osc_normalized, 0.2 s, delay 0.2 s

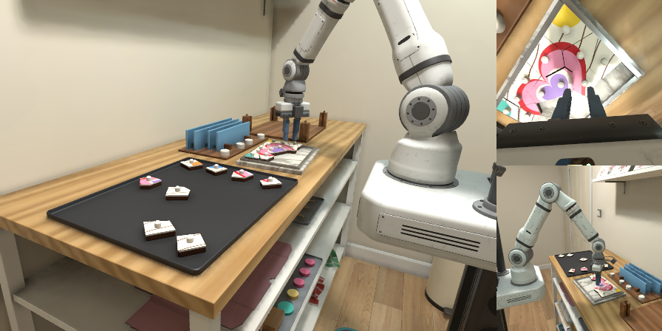R 465 -204 950, 0 0 -100, -64 -77 0, 26. Base. Camera 107 847 1200, 42 -85 -31, -89 -45 4

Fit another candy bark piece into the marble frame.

[0.032, 0.264, 0.001, 0.015, 0.006, -0.015, 0.53, 0.000, 0.000, 0.000]
